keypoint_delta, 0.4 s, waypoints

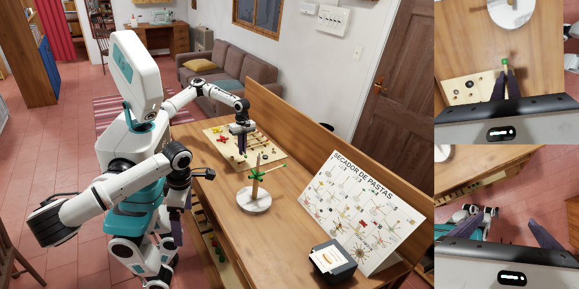R -98 659 540, 0 100 0, -10 0 -99, 128. L 141 816 1136, 6 99 -13, -93 1 -37, 9. Base. Camera 949, 0 56 83, 100 -1 0

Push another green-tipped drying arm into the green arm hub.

R500500500500500500500501500 L477474392487501514474501486 B500500500
